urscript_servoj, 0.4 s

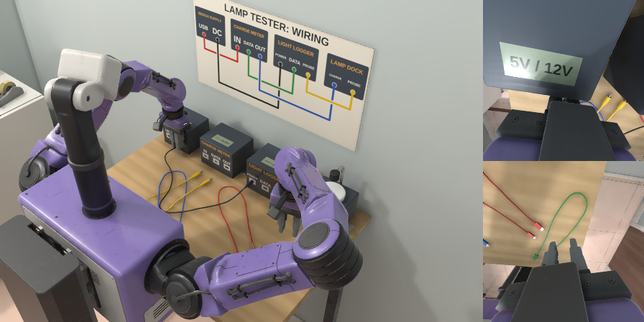R joints 158 50 30 124 -33 -85 54, 406 -239 157, 0 0 -100, 30 -95 0, 26. L joints 132 -3 -15 86 33 -55 -5, 566 320 46, 2 0 -100, 0 -100 0, 10. Torso joints 719. Base. Camera -325 -681 1104, 59 48 -65, 63 -78 0
servoj([2.7511, 0.8804, 0.5208, 2.1704, -0.5796, -1.4872, 0.9469]) # right
rq_move(185) # right
servoj([2.3017, -0.0476, -0.2549, 1.5007, 0.5673, -0.9667, -0.0871]) # left
rq_move(228) # left
set_torso([0.719])
set_base([0.000, 0.000, 0.0000])

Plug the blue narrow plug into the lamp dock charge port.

servoj([2.7486, 0.8349, 0.5265, 2.1900, -0.5741, -1.4372, 1.0258]) # right
servoj([2.3419, -0.0489, -0.2566, 1.5303, 0.5661, -0.9814, -0.0870]) # left
rq_move(196) # left
set_base([0.000, 0.000, 0.0006])
